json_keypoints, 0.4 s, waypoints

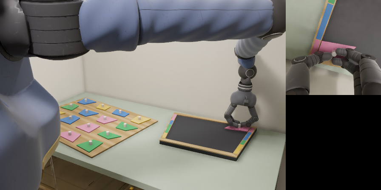R 705 -815 27, -2 3 -100, 16 99 3, 2, tips 0 -14 159, 15 15 161, -15 6 159. Base. Camera -516 -470 600, 94 8 -33, 8 -100 0
{"arm": {"points": [707.0, -818.4, 147.4, 703.1, -825.6, 27.2, 706.6, -804.0, 27.8], "thumb": [0.0, -14.0, 158.7], "index": [15.2, 14.6, 161.0], "middle": [-15.2, 6.2, 158.6]}, "base": [0.0, 0.0, 0.000]}

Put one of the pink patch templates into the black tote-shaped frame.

{"arm": {"points": [706.8, -819.2, 145.5, 703.1, -825.3, 25.2, 706.4, -805.5, 25.8], "thumb": [0.0, -11.5, 157.6], "index": [15.2, 10.7, 159.4], "middle": [-15.2, 6.4, 158.7]}, "base": [0.2, -0.1, 0.000]}
